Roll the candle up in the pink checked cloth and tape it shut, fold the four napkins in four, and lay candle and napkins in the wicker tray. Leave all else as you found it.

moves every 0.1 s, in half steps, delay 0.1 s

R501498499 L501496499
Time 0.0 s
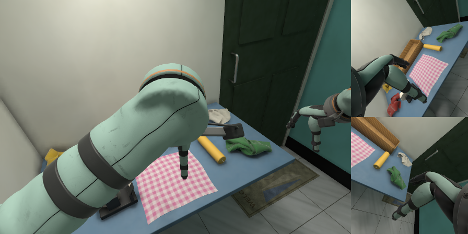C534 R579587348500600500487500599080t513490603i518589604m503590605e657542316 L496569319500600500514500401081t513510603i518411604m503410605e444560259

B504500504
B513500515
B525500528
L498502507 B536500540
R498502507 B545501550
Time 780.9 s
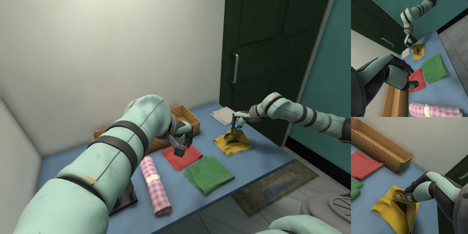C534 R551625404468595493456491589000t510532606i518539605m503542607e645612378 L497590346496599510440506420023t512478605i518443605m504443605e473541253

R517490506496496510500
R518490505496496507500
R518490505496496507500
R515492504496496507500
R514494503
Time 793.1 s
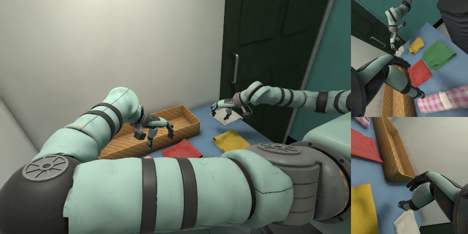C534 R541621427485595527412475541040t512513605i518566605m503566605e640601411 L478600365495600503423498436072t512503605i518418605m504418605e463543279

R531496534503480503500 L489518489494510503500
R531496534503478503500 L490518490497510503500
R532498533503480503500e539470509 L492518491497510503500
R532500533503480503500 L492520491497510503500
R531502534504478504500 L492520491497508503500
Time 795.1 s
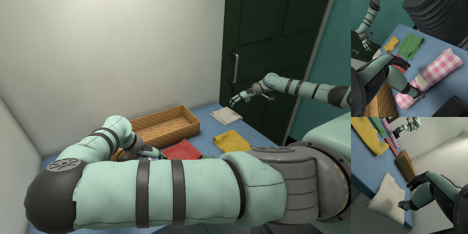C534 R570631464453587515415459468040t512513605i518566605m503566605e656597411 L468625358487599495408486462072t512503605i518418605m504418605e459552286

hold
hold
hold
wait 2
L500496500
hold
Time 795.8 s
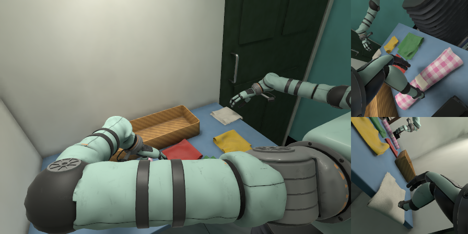C534 R570632464453587515415459468040t512513605i518566605m503566605e656597411 L468625358487599495408486462072t512503605i518418605m504418605e459552286

hold
hold
L501502499
L501508499
L503512497
L503516497
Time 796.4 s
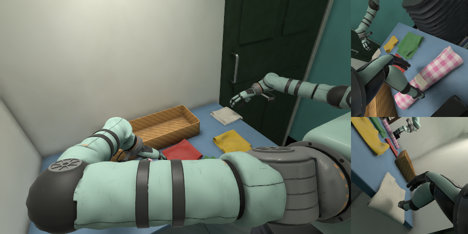C534 R570632464453587515415459468040t512513605i518566605m503566605e656597411 L468627358487599495408486462072t512503605i518418605m504418605e459553287

L503520500
L503520500
L501520499e497506517
L501520499e498506516
L501520499
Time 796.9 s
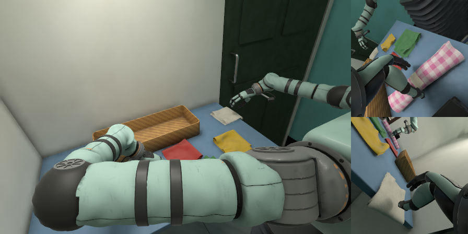C534 R570632464453587515415459468040t512513605i518566605m503566605e656597411 L468633358488599495408487462072t512503605i518418605m504418605e459555289

L501520499
L504520499
L503518500
L501514499
L501508499
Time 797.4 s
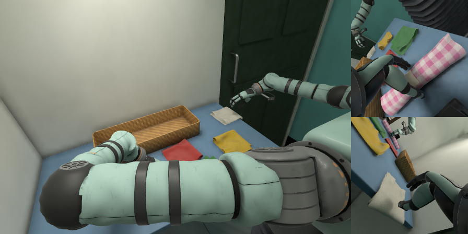C534 R570632464453587515415459468040t512513605i518566605m503566605e656597411 L468639358487599495408486462072t512503605i518418605m504418605e458558290

L501502499
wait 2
Lt500498500i500503500m500503500
Lt500492500i500509500m500509500
Lt500489500i500512500m500512500
Lt500490500i500512500m500512500
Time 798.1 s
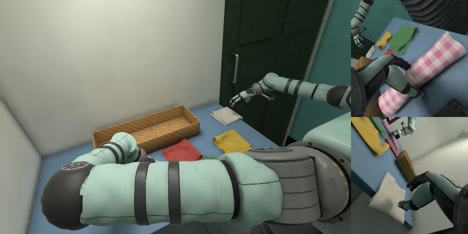C534 R570632464453587515415459468040t512513605i518566605m503566605e656597411 L468641358487599495408486462066t512500605i518422605m504421605e458559291

Lt500490500i500512500m500512500
Lt500490500i500512500m500512500
Lt500490500i500511500m500512500
Lt500501500i500506500m500505500
Lt500497499i500504499m500502499
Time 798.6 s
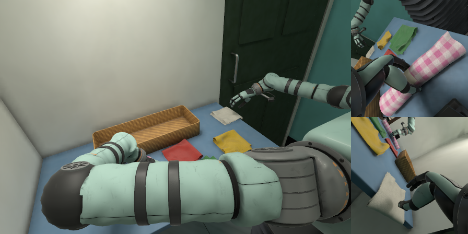C534 R570632464453587515415459468040t512513605i518566605m503566605e656597411 L468640358487599495408486462041t512491605i518437606m504437606e458559291

Lt501487498i500508498m500504498
Lt502478496i500513496m500506497
Lt502475496i499515496m500509497
Li499516496
hold
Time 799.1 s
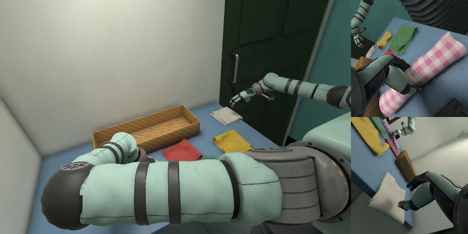C534 R570632464453587515415459468040t512513605i518566605m503566605e656597411 L468641358487599495408486462040t513491604i518438605m504438605e458559291

hold
hold
hold
hold
hold
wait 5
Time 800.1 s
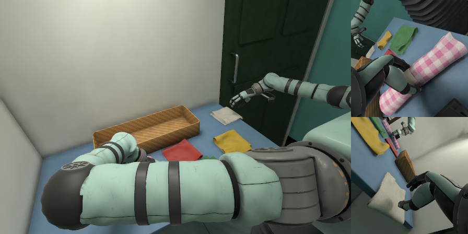C534 R570632464453587515415459468040t512513605i518566605m503566605e656597411 L468640358487599495408486462040t513491604i517439605m504438605e458559291

hold
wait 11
L501492499
L501486499
L503480500
L503476500
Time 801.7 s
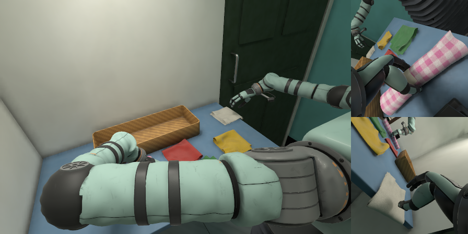C534 R570632464453587515415459468040t512513605i518566605m503566605e656597411 L468640358487599495408486462040t513491605i517439605m504438605e458558290

L501472499
L501470499t501475495
L501472499
L501472501
L501472501
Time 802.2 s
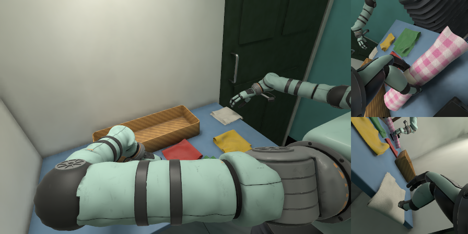C534 R570632464453587515415459468040t512513605i518566605m503566605e656597411 L468633358487599495408486462040t514491604i517439605m504438605e459555289

L501474499i500516496m500510498
L501478499
L501482499
Lt501475495
L503494500
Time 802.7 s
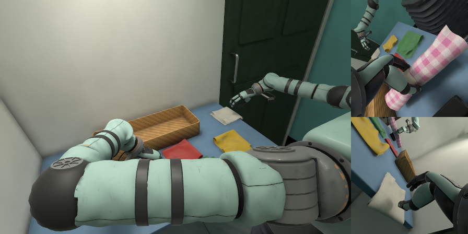C534 R570632464453587515415459468040t512513605i518566605m503566605e656597411 L468628358487599495408486462040t514491604i517439605m504437606e459553288

Lt501474495
Lm500511497
Li500517496
hold
hold
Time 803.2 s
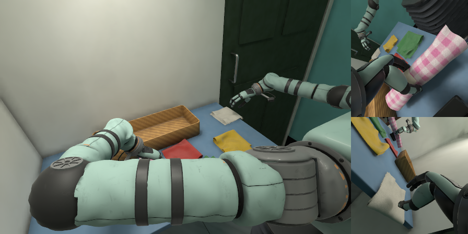C534 R570632464453587515415459468040t512513605i518566605m503566605e656597411 L468628359487599495408486462040t514491604i518439606m504438606e459553288

hold
hold
hold
Li499517495
hold
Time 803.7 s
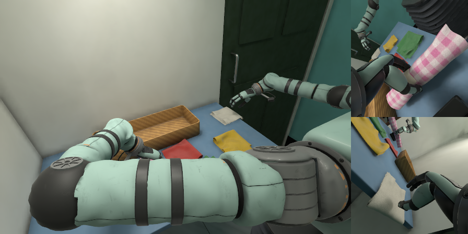C534 R570632464453587515415459468040t512513605i518566605m503566605e656597411 L468628359487599495408486462040t514491604i518439606m504437606e459553288

hold
hold
hold
hold
hold
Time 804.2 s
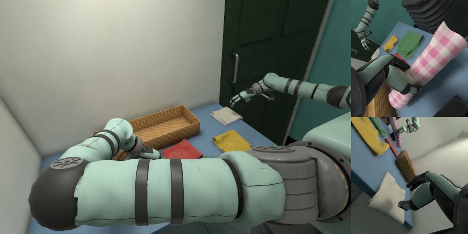C534 R570632464453587515415459468040t512513605i518566605m503566605e656597411 L468628359487599495408486462039t514491604i517440606m503439606e459553288

hold
hold
hold
hold
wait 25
L501486499503500503500
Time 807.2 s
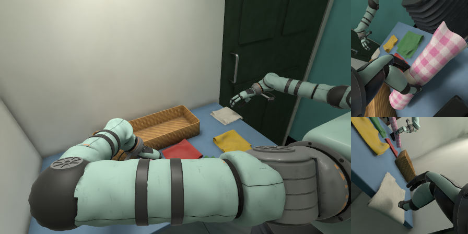C534 R570632464453587515415459468040t512513605i518566605m503566605e656597411 L468628359487599495408486462039t514491604i517440606m503439606e459553288

L501476499507500504500
L500466500510498504500
L500458503514498506500
L499456504514496506500
L497460506514494506500
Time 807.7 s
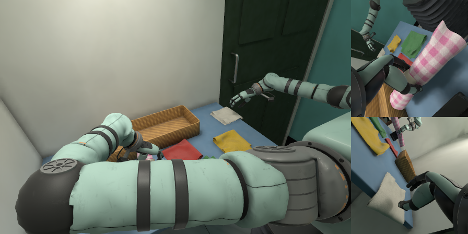C534 R570632464453587515415459468040t512513605i518566605m503566605e656597411 L467620360483598504410486460039t514491604i517440606m503439606e460550284

L496466507511492506500
L497470508508492503500
L494474511506490503500
L493478513506486503500
L491478514506484503500
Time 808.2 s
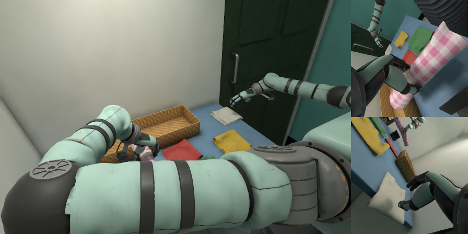C534 R570632464453587515415459468040t512513605i518566605m503566605e656597411 L465613363478597510414486451039t514491604i517440606m503439606e462546280

L491478517504482501500
L490480518504482501500
L488480520506480503500
L487482521503480503500
L487484521503480503500
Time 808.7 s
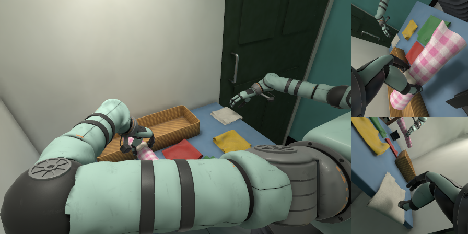C534 R570632464453587515415459468040t512513605i518566605m503566605e656597411 L462608368475596510425487436039t514491604i517440606m503439606e462545280

L487488521504478501500
L487488521503478500500
L488490520501480501500
L488494520501482501500
L487494518503480500500
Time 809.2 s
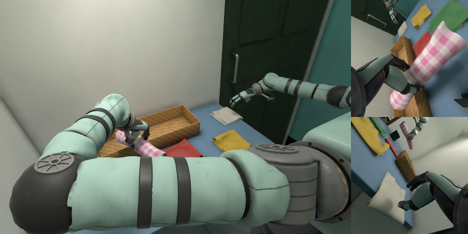C534 R570632464453587515415459468040t512513605i518566605m503566605e656597411 L457607374472596506439488422039t514491604i517440606m503439606e461546283

L487494518503480500500
L488494520501482501500
L487496518500482500500m500510497
L487496518500482500500
L487494518501482501500e498500524
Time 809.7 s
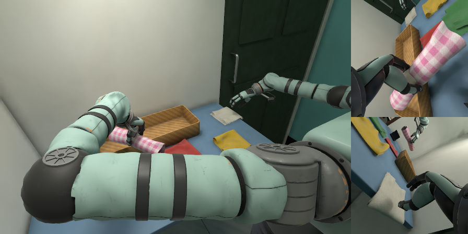C534 R570632464453587515415459468040t512513605i518566605m503566605e656597411 L453607380472596502454488412039t514491604i517440606m503439606e460548287

L486494520503480500500
L487494521503480500500
L487494518501482501500
L487496518501482501500
L486496520501482501500
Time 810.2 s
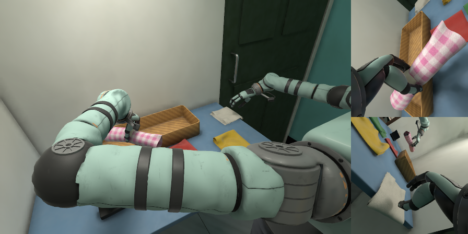C534 R570632464453587515415459468040t512513605i518566605m503566605e656597411 L448606386472596498471490405039t515491604i517440605m503439606e460548293

L486494520500482500500t500473495
L486494520501480501500
L487494521503482500500
L486494520503482500500
L487496518501482501500
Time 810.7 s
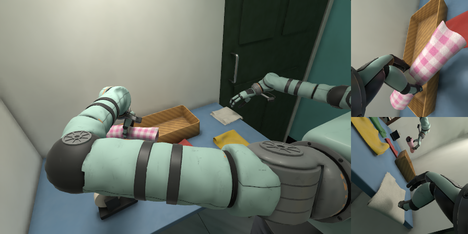C534 R570632464453587515415459468040t512513605i518566605m503566605e656597411 L444606392474596494489491401039t514491604i517440605m503439606e459550299

L487496521501482501500
L487494521501480501500
L487494521501480501500
L487496521501482501500
L487500521501482501500
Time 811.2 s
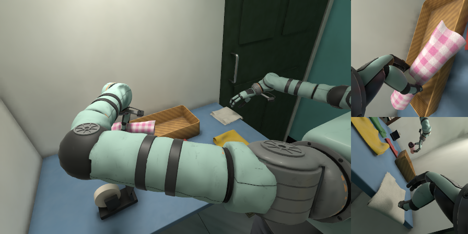C534 R570632464453587515415459468040t512513605i518566605m503566605e656597411 L439607398475596490507491401039t514491605i517440606m503439606e460551306

L485502522501482501500
L487504524501482501500
L487506524501482501500
L485508522501480501500
L485508522501480501500
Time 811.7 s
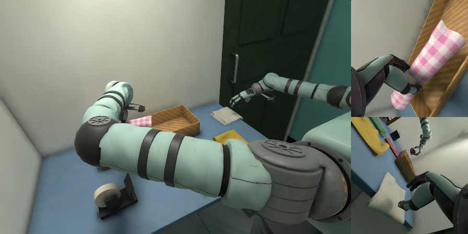C534 R570632464453587515415459468040t512513605i518566605m503566605e656597411 L435609404477596486525492403039t514491605i517440606m503439606e461554314

L487508521501482501500
L488508520501484501500
L491504517501488501500
L494502511501492501500
L499498504
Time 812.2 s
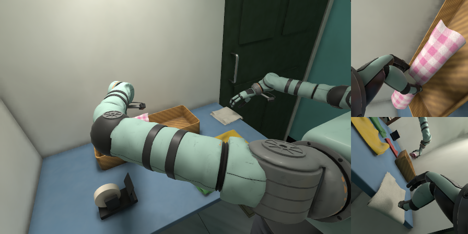C534 R570632464453587515415459468040t512513605i518566605m503566605e656597411 L431612410479596483539493408039t515491605i517440606m503439606e464557323

L501496499500498500500
L503494497
hold
hold
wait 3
L501500499
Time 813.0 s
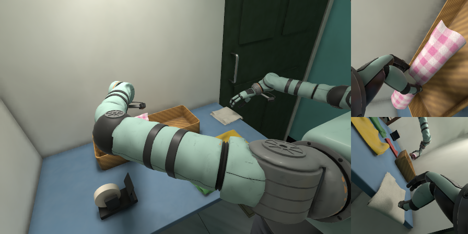C534 R570632464453587515415459468040t512513605i518566605m503566605e656597411 L431613411479596483540493409039t515491605i517440606m503439606e464557325

L501506499e505502511
L501510499
L501512501500498503500
L501518501
L500518500
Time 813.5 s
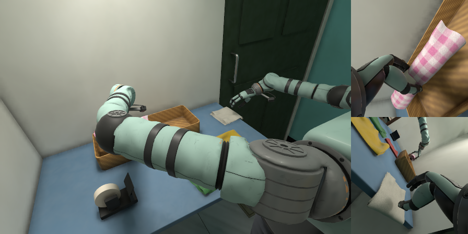C534 R570632464453587515415459468040t512513605i518566605m503566605e656597411 L430617411478596483541493409039t515491605i517440606m503439606e465558326

L500518500
L501518499
L501518499
L501518499500498503500
L501518499
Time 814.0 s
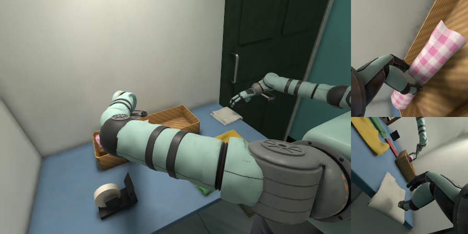C534 R570632464453587515415459468040t512513605i518566605m503566605e656597411 L430623412478596483542493409039t515491605i517440606m503439606e465561327

L501518499500500500500
L501518499
L501518499
L501518499
L501518499
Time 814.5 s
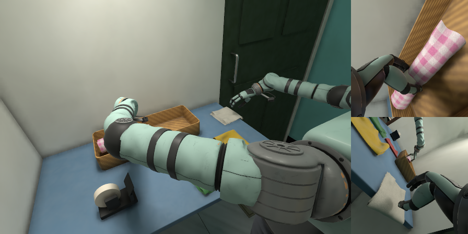C534 R570632464453587515415459468040t512513605i518566605m503566605e656597411 L429630412478596482542493409039t515491605i517440606m503439606e466565329

L503518497
L503518497501500499500
L501516499
L501514499
L503510497
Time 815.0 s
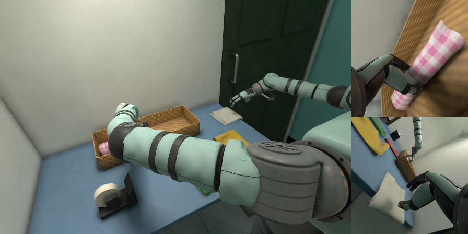C534 R570632464453587515415459468040t512513605i518566605m503566605e656597411 L429636412479596483542493409039t515491605i517440606m503439606e467569330

L503506497501500499500
L503502497
hold
hold
hold
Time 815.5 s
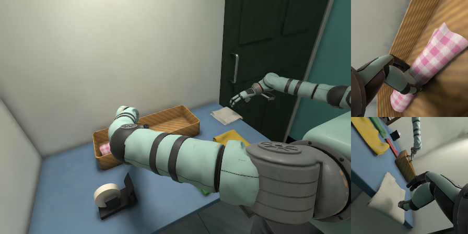C534 R570632464453587515415459468040t512513605i518566605m503566605e656597411 L429638412479596483542493409039t515491605i517440606m503439606e467570330

hold
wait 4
Lt500474495
L503496497t499482498i500508498m501503499
Lt498498500i501493500m501491500
Lt498509500i501482500m500482500
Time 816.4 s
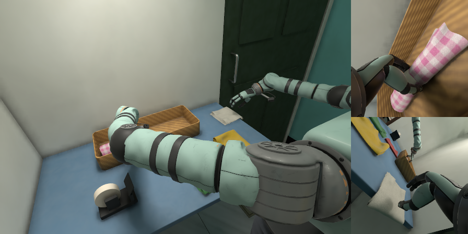C534 R570632464453587515415459468040t512513605i518566605m503566605e656597411 L429638412479596483542493409039t514491605i517440606m503439606e467570330

Lt499512500i500481500m500482500
Li500486499m500488499
Lt500505499i500495499m500496499
Lt500501500
hold
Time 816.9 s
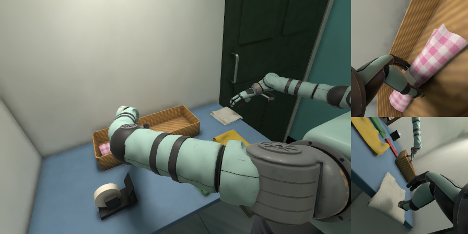C534 R570632464453587515415459468040t512513605i518566605m503566605e656597411 L429638412479596483542493409069t513501605i518420605m503420605e467570330

hold
hold
hold
hold
hold
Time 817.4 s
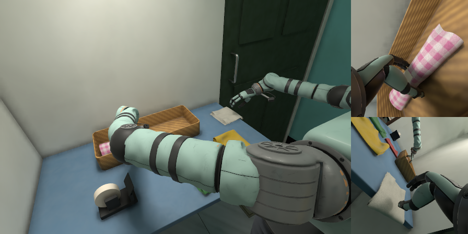C534 R570632464453587515415459468040t512513605i518566605m503566605e656597411 L429638412479596483542493409068t513501605i518420605m503420605e467570330

hold
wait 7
L501496496
hold
hold
hold
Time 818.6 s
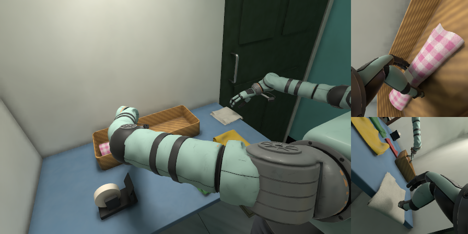C534 R570632464453587515415459468040t512513605i518566605m503566605e656597411 L429638412479596483542493409068t513501605i518420605m503420605e467570330

L503490497
L504482499
L504476499501500499500
L504472496
L504468496501498499500
L506466497503498497500
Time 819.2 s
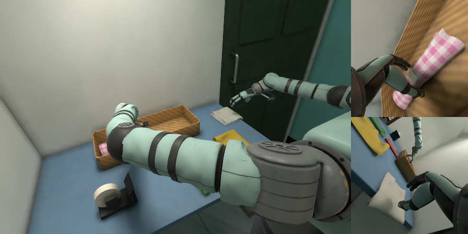C534 R570632464453587515415459468040t512513605i518566605m503566605e656597411 L430634412480597484542493409068t513501605i518420605m503420605e466568329

L506466497503500497500e499482499
L506466497503500497500
L506466497503500497500
L506466497
L506468494503500500500
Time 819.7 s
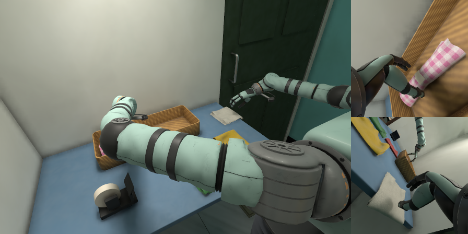C534 R570632464453587515415459468040t512513605i518566605m503566605e656597411 L431626412482597486542495409068t513501605i518420605m503420605e465563326

L509468494504500499500
L509466494503500497500
L507466496503500497500
L509468494503500497500
L507472493
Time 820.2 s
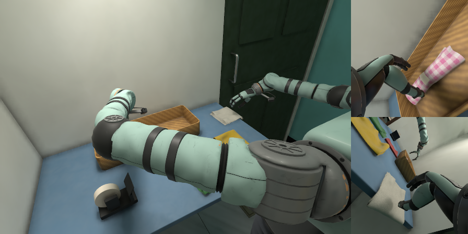C534 R570632464453587515415459468040t512513605i518566605m503566605e656597411 L432617411484598489542497409068t513501605i518420605m503420605e463559323

L507476496501500499500
L504482496503500500500
L504490496
L503494497
hold
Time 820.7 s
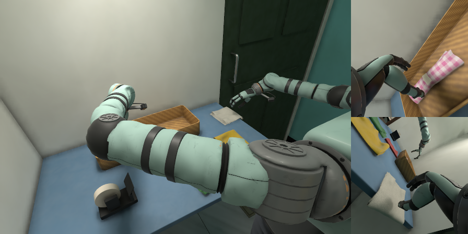C534 R570632464453587515415459468040t512513605i518566605m503566605e656597411 L434613410484598491542498409068t513501605i518420605m503420605e463556321

hold
R504498501500498503500t500498500i500502500m500502500 L503492497
R507500504499498504500t500494500i500506500m500506500 L503486497
R507504507497500506500 L504480496503500500500
R510506510497500508500 L506476494
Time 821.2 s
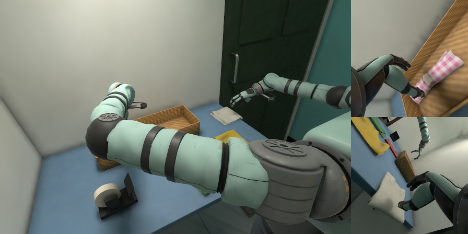C534 R571632465451586514416457467044t512511605i518568605m503568605e655597411 L434611410484598491542498409068t513501605i518420605m503420605e463556320

R511506511498498510500 L507472496503500500500
R510506510497498508500 L507472496504500501500
R508508509497500508500 L510474496
R508508509497500508500e470512498 L510476496501500501500
R507508504497500506500e470512498 L510478496501500501500
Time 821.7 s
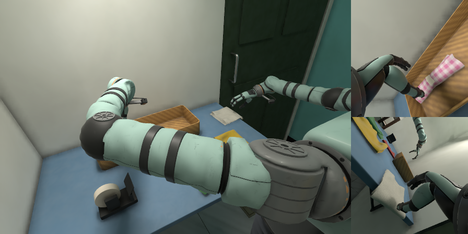C534 R573634468444582511420449468052t512507605i518572605m503572605e650599411 L435605410484598494542502409068t513501605i518420605m503420605e462553318

R503510500497500506500e475506500 L511478495504500501500
R503508500e477504500 L511478495
R501508499500500503500 L513480493503500500500
R500508497499500504500 L517482495503500500500
R501510496 L518484496503500500500
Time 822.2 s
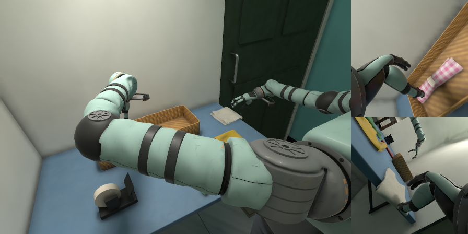C534 R573638469440579509423445469052t512507605i518572605m503572605e645602410 L438600409483598497542505409068t513501605i518420605m503420605e462551315

R501510496500500503500 L520484497503500500500e503486500
R500510497500500503500e473504498 L521484496503500500500e503488500
R500510497e475504500 L524484496503500500500
R500510494499500501500e482498501 L524486496503500500500
R499506496 L525484498504500499500
